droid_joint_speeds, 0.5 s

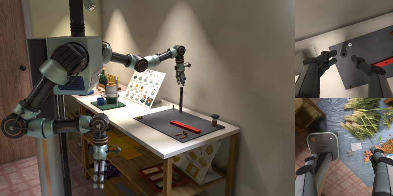R joints -45 6 140 1 -95 94, 185 -261 825, 0 -6 -100, 1 -100 6, 126, tips 0 -75 146, 12 74 147, -12 74 147. L joints 61 36 43 19 -100 79, 616 585 1048, 13 4 -99, 28 -96 0, 34, tips 0 26 145, 12 -25 146, -12 -25 147. Torso joints 758. Base. Camera 380 -1189 1426, -1 96 -27, 100 1 1

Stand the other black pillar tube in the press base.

[0.00, 0.00, 0.00, 0.00, 0.00, 0.00, 0.00, 0.000, 0.000, 0.000, 0.000, 0.000, 0.000, 0.000, 0.000, 0.000, -0.09, -0.01, -0.09, 0.05, 0.17, -0.02, 0.73, 0.000, 0.000, 0.000, 0.000, 0.000, 0.000, 0.000, 0.000, 0.000, 0.000, 0.000, 0.000, 0.000]
